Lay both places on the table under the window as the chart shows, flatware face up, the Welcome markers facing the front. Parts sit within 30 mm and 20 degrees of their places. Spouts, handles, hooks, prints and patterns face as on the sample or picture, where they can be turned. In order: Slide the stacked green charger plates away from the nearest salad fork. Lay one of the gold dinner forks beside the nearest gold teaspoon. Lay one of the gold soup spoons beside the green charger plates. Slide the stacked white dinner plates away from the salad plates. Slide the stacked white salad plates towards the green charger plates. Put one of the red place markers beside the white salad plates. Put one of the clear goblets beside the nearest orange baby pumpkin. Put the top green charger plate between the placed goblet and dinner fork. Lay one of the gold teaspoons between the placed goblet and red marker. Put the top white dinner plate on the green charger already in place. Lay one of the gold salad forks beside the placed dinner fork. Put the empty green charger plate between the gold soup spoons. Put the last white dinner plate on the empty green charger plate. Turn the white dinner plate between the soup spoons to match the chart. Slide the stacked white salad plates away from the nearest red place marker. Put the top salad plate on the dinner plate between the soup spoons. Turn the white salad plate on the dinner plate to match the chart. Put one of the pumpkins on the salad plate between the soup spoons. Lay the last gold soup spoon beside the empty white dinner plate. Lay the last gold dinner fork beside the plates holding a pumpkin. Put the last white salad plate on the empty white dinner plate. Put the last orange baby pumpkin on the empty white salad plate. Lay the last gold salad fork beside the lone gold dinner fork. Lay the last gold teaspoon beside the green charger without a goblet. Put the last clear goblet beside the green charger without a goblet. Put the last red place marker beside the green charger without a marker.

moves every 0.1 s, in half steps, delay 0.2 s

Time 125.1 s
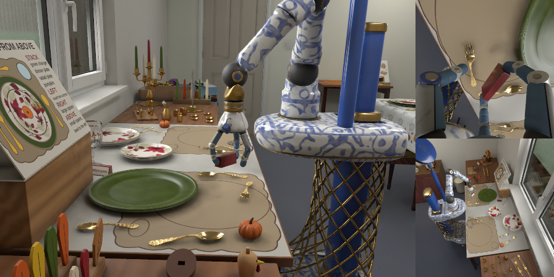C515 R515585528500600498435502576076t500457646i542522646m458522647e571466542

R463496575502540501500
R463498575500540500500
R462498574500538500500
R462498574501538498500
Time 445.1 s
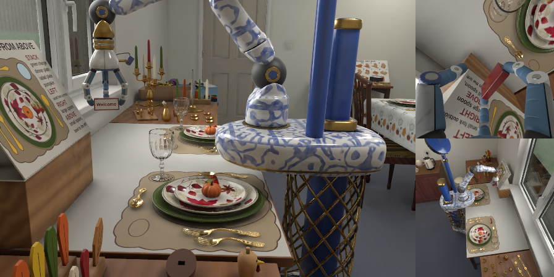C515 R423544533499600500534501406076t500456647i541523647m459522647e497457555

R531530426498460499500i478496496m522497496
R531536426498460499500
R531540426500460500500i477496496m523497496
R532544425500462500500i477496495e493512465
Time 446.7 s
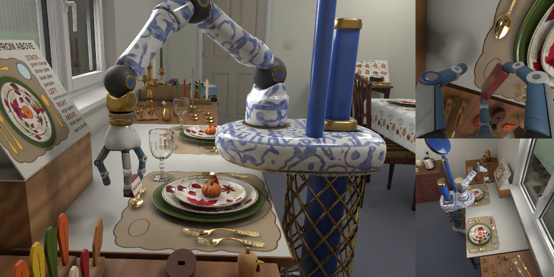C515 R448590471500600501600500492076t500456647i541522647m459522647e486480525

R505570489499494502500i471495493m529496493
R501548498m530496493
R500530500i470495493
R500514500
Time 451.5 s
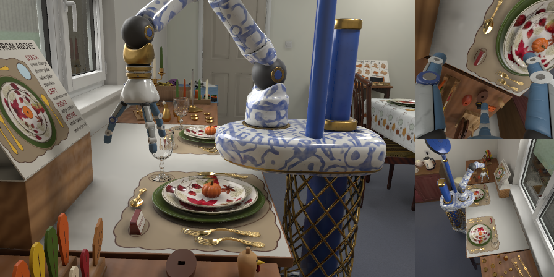C515 R458558476500600500600500499142t500418647i571541647m429541647e499460536

hold
hold
hold
hold
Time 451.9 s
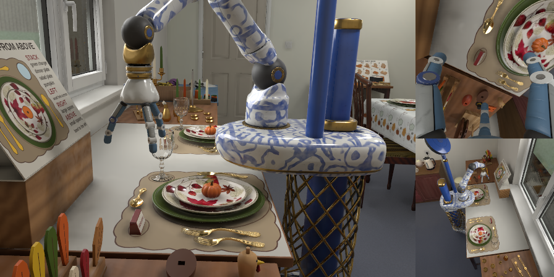C515 R458558476500600500600500499142t500418647i571541647m429541647e499460536

done
